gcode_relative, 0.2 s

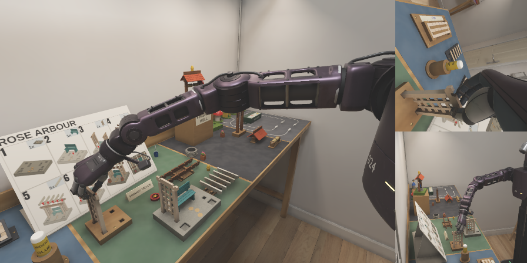R 695 28 141, 48 -13 -87, 32 95 4, 10, tips 13 28 104, 20 51 105, 5 51 105, -8 34 55, -18 33 50. Base. Camera 281 322 471, 34 -86 -38, -94 -35 -3

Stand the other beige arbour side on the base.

G91 G1 X0.0 Y0.0 Z0.0 A0.0 B0.0 C0.0 S2.6
M100 (thumb) 0.1 2.5 0.0
M100 (index) 0.0 -2.9 0.0
M100 (middle) 0.0 -3.5 0.1
